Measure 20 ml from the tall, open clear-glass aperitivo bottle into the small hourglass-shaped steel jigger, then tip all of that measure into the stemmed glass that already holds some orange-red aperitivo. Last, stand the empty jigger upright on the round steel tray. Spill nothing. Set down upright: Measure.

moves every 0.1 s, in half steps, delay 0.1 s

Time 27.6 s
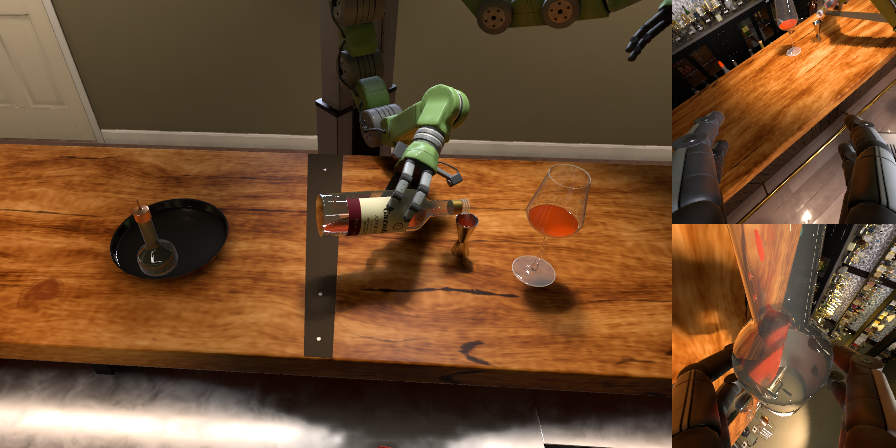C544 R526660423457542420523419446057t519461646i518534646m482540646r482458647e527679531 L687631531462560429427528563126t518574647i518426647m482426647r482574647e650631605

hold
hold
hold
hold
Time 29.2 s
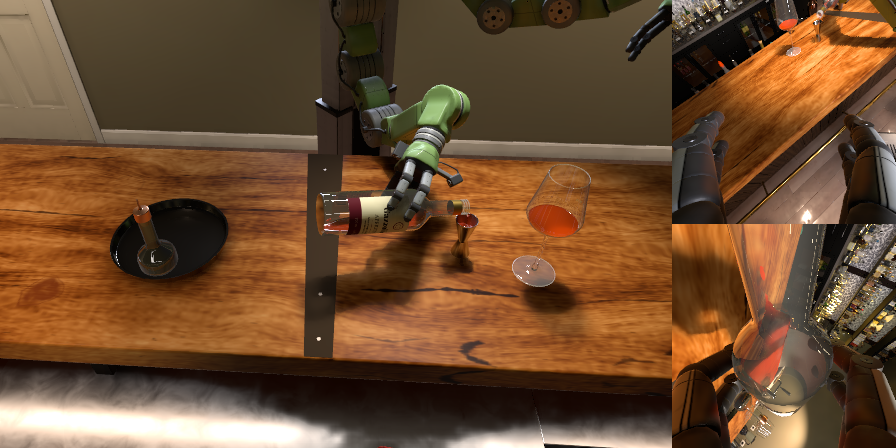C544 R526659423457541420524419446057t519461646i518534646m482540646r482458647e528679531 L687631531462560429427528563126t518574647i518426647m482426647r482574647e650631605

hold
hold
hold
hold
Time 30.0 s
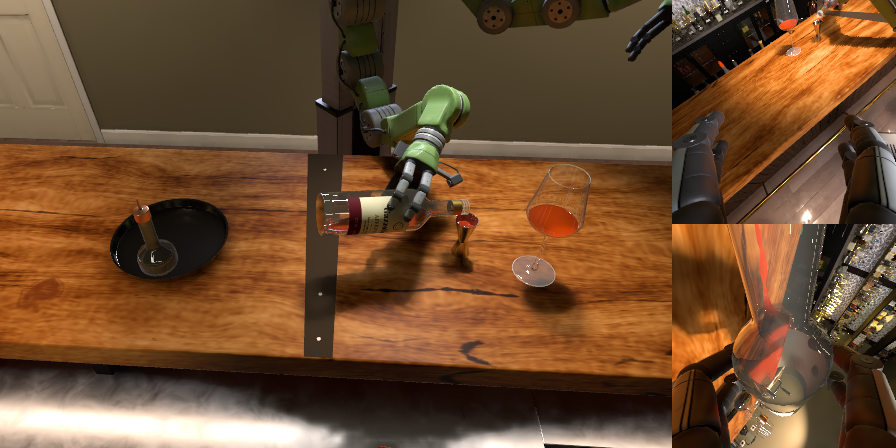C544 R527660423457541420524419446057t519461646i518534646m482540646r482458647e528679531 L687631531462560429427528563126t518574647i518426647m482426647r482574647e650631605

R495520504504500481500
R497516505504500483500
R498512503504500483500
R499508504503500482500
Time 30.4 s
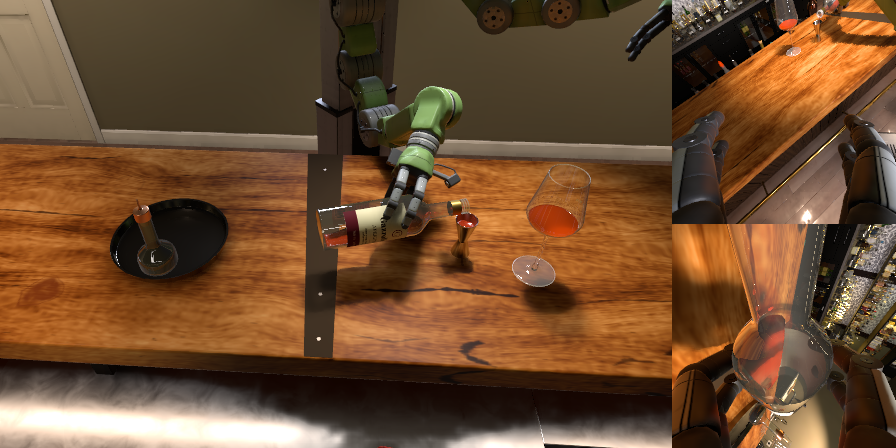C544 R526664423464549421512418444057t519461646i518534646m482540646r482458647e526679531 L687631531462560429427528563126t518574647i518426647m482426647r482574647e650631605

R498506503504500481500
R498500503504500476500
R498492503506500475500
R498488503505500472500
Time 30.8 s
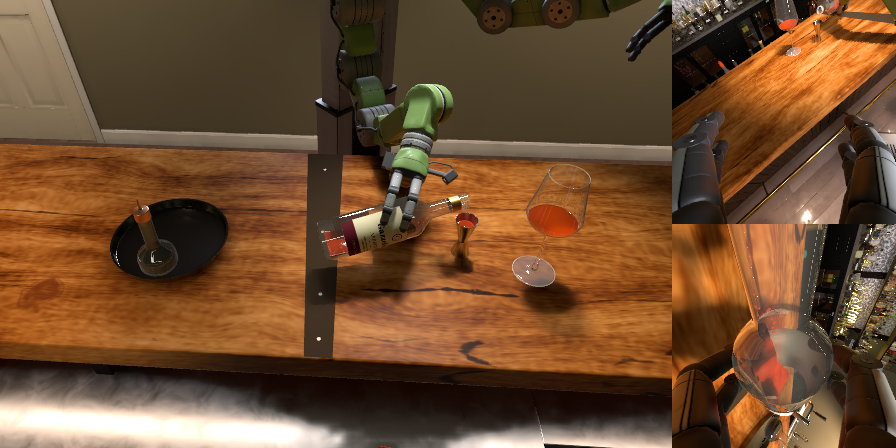C544 R527666423472557423498419441057t519462646i518534646m482540646r482458647e524678530 L687631531462560429427528563126t518574647i518426647m482426647r482574647e650631605

R498480503507500469500
R497472505507500466500
R498464503507500466500
R496464502507502466500
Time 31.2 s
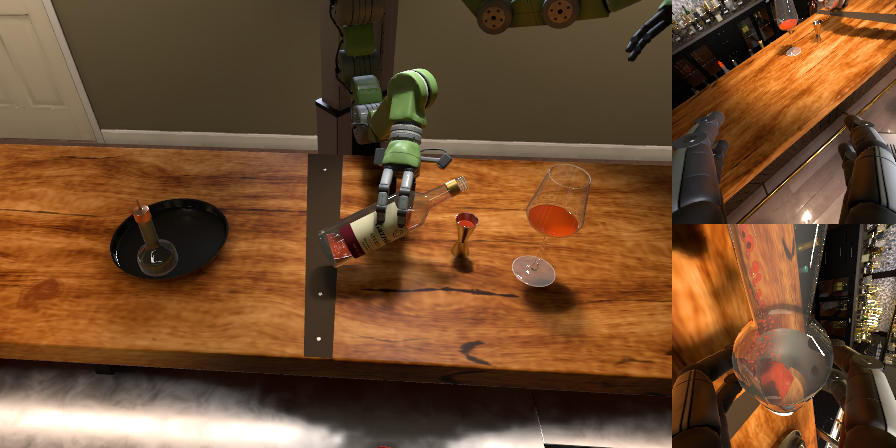C544 R527663423487566426479425437057t519462646i518534646m482540646r482458647e521674526 L687631531462560429427528563126t518574647i518426647m482426647r482574647e650631605

R491464496505504465500
R487468491504506463500
R481474485502508462500
R477476481501512464500
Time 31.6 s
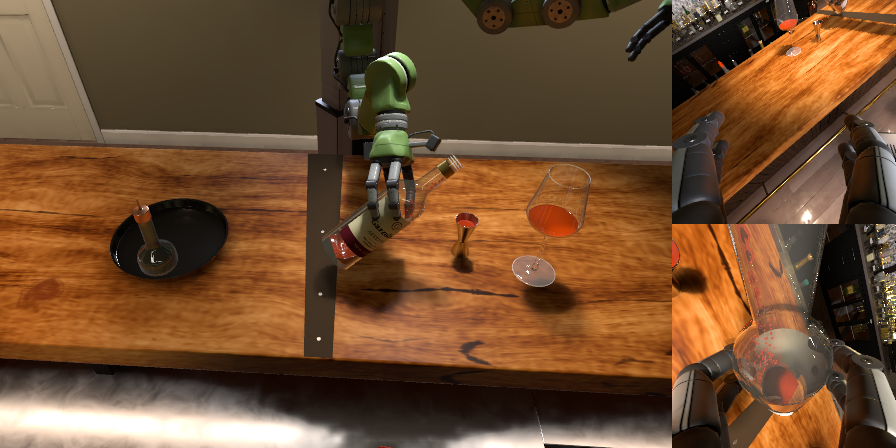C544 R525657421504570428458436436057t519462646i518534646m482540646r482458647e517668521 L687631531462560429427528563126t518574647i518426647m482426647r482574647e650631605

R475478480500512466500
R477478481500512466500
R477478481500512466500
R477478481500512466500
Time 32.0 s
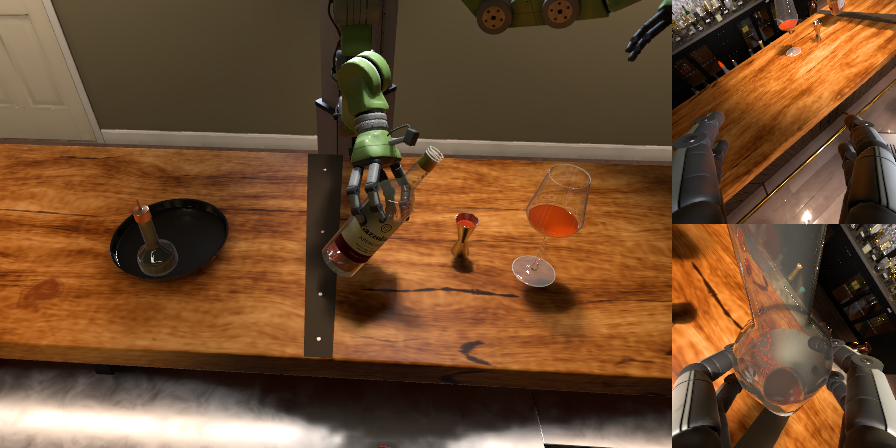C544 R521654416516568428437451440057t519462646i518534646m482540646r482458647e511664518 L687631530462560429427528563126t518574647i518426647m482426647r482574647e650631605

R477478481500512466500
R475478480500514466500
R475478480500514466500
R477480481500512466500
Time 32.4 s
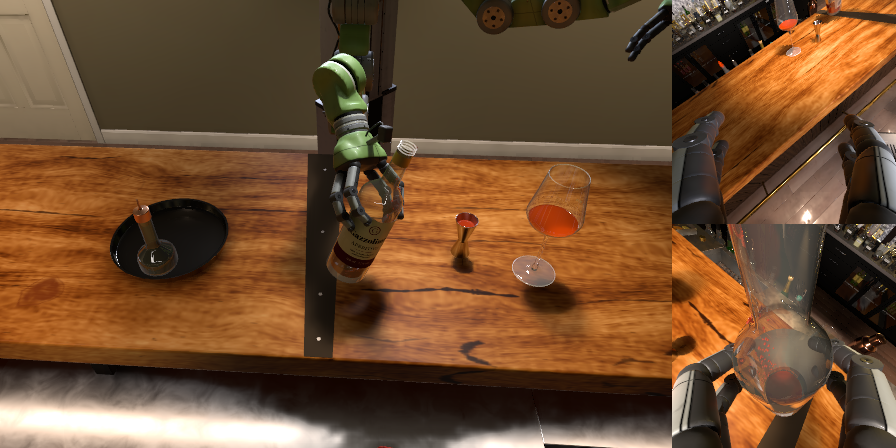C544 R516650410526562426421470447057t519462646i518534646m482540646r482459647e505662516 L687631530462560429427528563126t518574647i518426647m482426647r482574647e650631605

R478480482500512466500
R478480482500512466500
R480482486499510470500
R487486491499508480500
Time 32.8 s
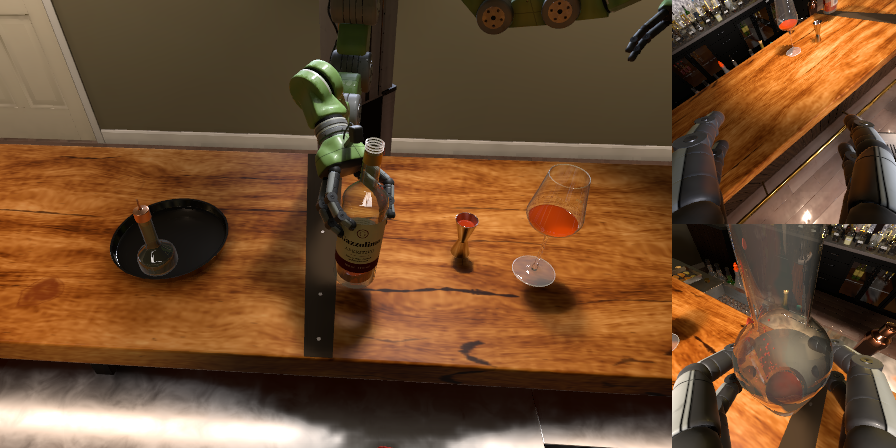C544 R511647405535554424411494454057t519462646i518534646m482541646r482459647e500660514 L687631530462560429427528563126t518574647i518426647m482426647r482574647e650631605

R494488498500504490500
hold
R501494506498500499500
hold
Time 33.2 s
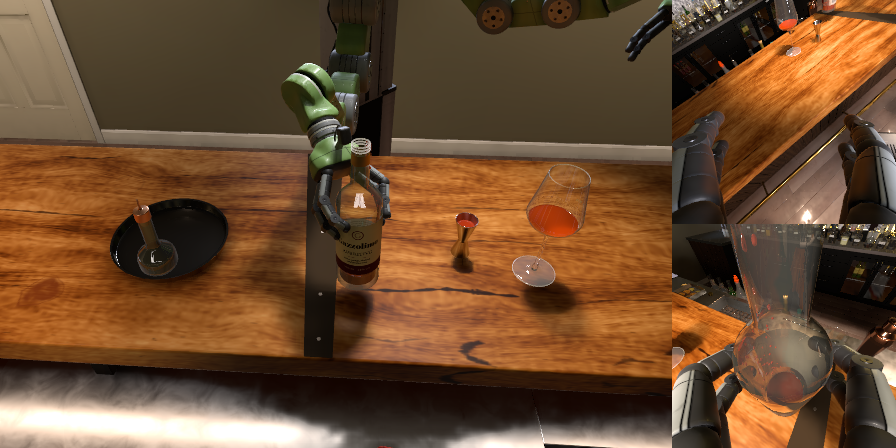C544 R511646404537553423410498456057t519462646i518534646m482541646r482459647e499659513 L687631530462560429427528563126t518574647i518426647m482426647r482574647e650631605

hold
R498494506
hold
R500494507
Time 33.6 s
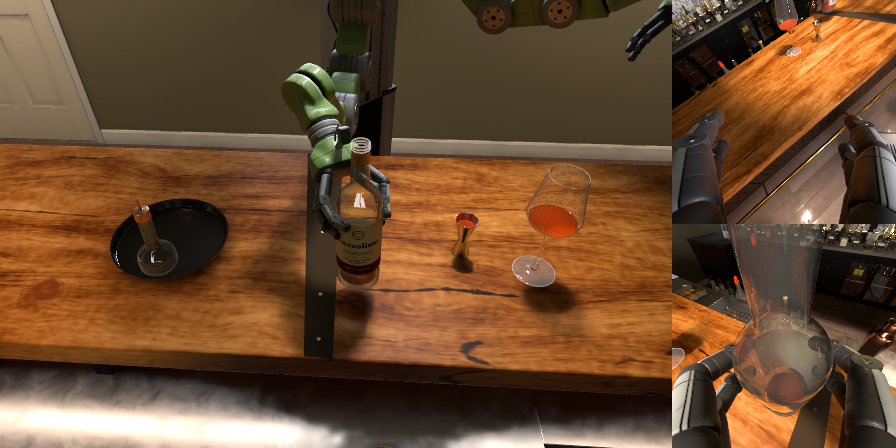C544 R511646404537552423410498456057t519462646i518534646m482541646r482459647e499660513 L687631530462560429427528563126t518574647i518426647m482426647r482574647e650631605

hold
hold
hold
R505496511500498507500
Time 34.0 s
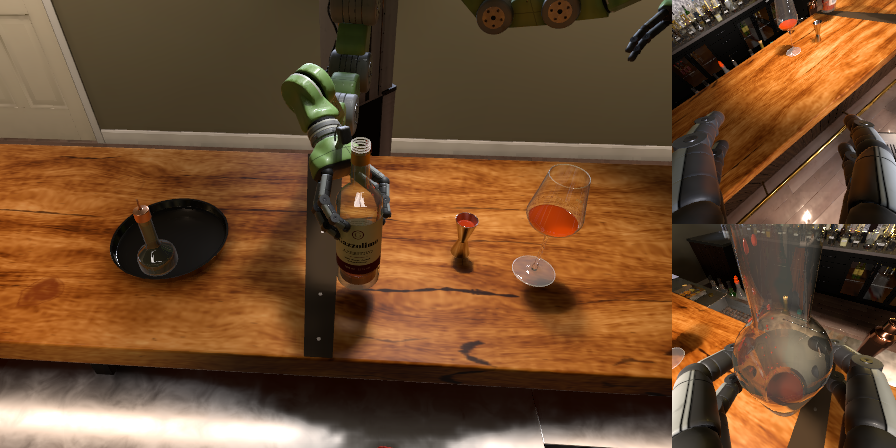C544 R511646404537552423410498456057t519462646i518534646m482541646r482459647e499660514 L687631530462560429427528563126t518574647i518426647m482426647r482574647e650631605

R509498516500496514500
R516502523500492524500
R519506528500490532500
R521508529500488534500
